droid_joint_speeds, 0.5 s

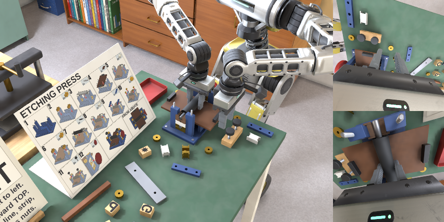R joints 102 -6 -111 79 -73 71 -115, 410 91 917, 0 0 -100, 24 -97 0, 31. L joints 109 53 -108 99 -79 86 -32, 455 265 992, 0 0 -100, 97 24 0, 36. Torso joints 406. Base. Camera 1111 743 1761, -48 -55 -68, -75 66 0

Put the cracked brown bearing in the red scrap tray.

[0.21, 0.15, 0.20, 0.17, 0.12, 0.21, -0.23, 1.00, -0.01, -0.08, 0.01, -0.02, 0.01, -0.01, 0.06, 0.67, 0.001, 0.000, 0.000, 0.000]
